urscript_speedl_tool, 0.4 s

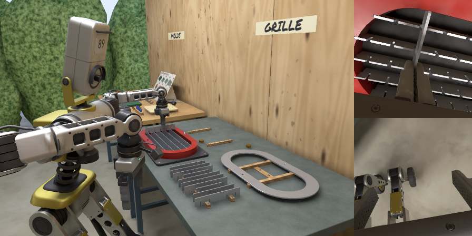R -138 413 703, 0 100 0, -18 0 -98, 110. L -101 490 1585, 0 100 0, 37 0 -93, 2. Base. Camera 569, -1 27 96, 100 4 0

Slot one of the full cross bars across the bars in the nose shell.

speedl(in_tool([0.000, 0.000, 0.000, 0.00, 0.00, 0.00]), a=5) # right
rq_move(0) # right
speedl(in_tool([0.000, -0.001, 0.013, 0.00, 0.00, 0.00]), a=5) # left
rq_move(255) # left
set_base([0.000, 0.000, 0.000])
